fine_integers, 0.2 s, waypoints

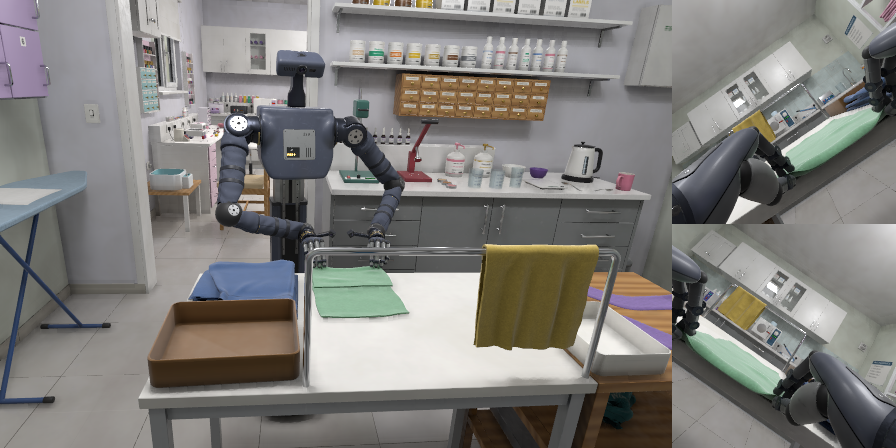R 418 23 23, 76 1 -65, 65 -4 76, 0, tips 17 39 124, 22 53 126, 4 54 126, -13 47 122, -28 49 109. L 451 203 23, 71 -27 -65, -62 18 -76, 0, tips 15 -35 124, 21 -51 126, 5 -50 125, -13 -47 122, -27 -49 109. Base. Camera 1730 -333 614, -91 28 -31, 28 96 4
41844,2282,2254,17399,16861,8173,0,1671,3861,12445,2184,5290,12637,379,5351,12587,-1275,4735,12165,-2783,4933,10932,45097,20267,2289,-14679,20168,-9686,7,1545,-3549,12420,2124,-5112,12588,522,-4999,12454,-1272,-4690,12152,-2714,-4881,10913,0,0,0

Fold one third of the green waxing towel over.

41810,2285,2201,17451,16786,8142,0,1589,3513,12245,2124,6132,12636,384,6304,12538,-1375,6345,12263,-2939,6643,11081,45103,20280,2224,-14653,20108,-9795,0,1595,-3501,12168,2129,-6067,12539,411,-6411,12554,-1422,-6658,12308,-2971,-6599,11071,-13,1,0
